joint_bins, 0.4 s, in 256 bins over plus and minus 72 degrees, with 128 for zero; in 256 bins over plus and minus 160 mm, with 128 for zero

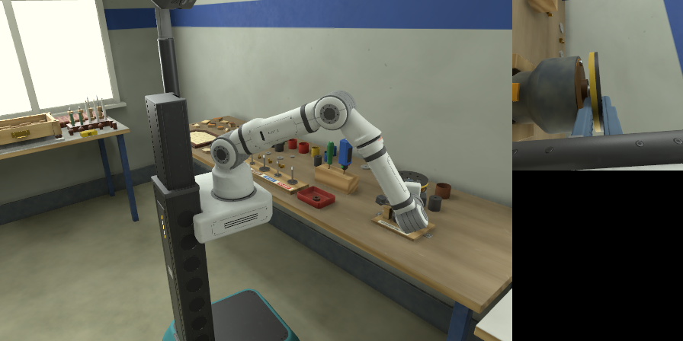R joints 60 59 87 81 96 122, 531 -370 939, 75 66 1, -1 0 100, 11. Torso joints 485. Base. Camera -446 -1103 1484, 44 81 -39, 87 -49 -4

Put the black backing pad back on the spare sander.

128 129 127 128 129 128 0 128 128 128 128
